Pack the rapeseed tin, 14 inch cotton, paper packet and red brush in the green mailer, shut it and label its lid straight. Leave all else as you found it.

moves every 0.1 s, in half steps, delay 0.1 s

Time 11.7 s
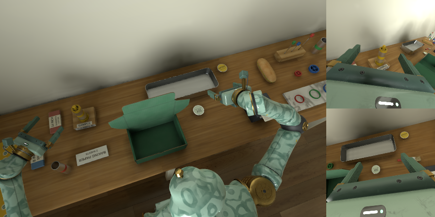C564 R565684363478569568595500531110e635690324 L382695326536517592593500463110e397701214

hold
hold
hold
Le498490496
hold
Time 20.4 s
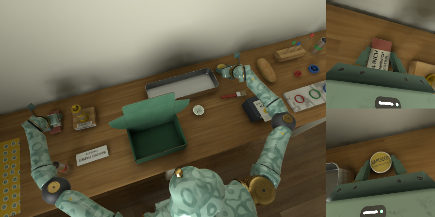C564 R589738432476570568594500533058e630697328 L358741351483583553595500530057e406692260

R501468499 L500470497
R501434499 L507440493
R503404494 L529426475501502501500
R504398490 L555434452500506500500
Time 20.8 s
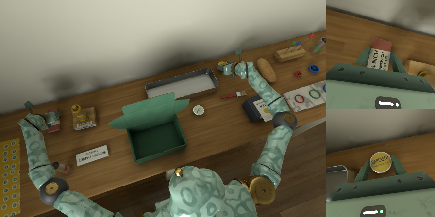C564 R589726431476570568594500533058e630693328 L360732349483583553595500530057e404687256

R505406488 L578444436500508500500
R504430490 L592454427500510500500
R503462494 L599462422499510499500
R500486497501502499500 L601464422499512499500
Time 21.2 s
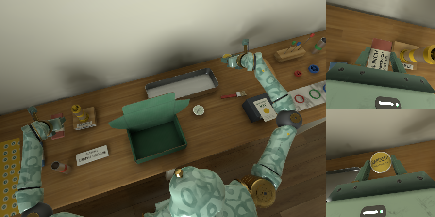C564 R590712429475570567594501534058e630687327 L378721335486582555597501524057e399682233

R501498499 L606468426499516499500
L610474430499518499500
L616480438499522499500
L621486445499526499500
